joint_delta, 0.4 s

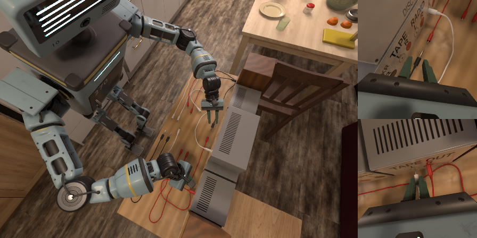R joints 93 40 -78 89 47 -67 54, 645 -233 46, 49 0 -87, 0 -100 1, 10. L joints 90 35 -76 83 76 -45 -35, 633 108 43, 37 -53 -77, -93 -29 -24, 27. Torso joints 398. Base. Camera 641 -306 844, -21 39 -90, 90 43 -2

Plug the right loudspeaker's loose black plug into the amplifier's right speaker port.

R507474505444511513469490 L500498500496502500497500 B500500500
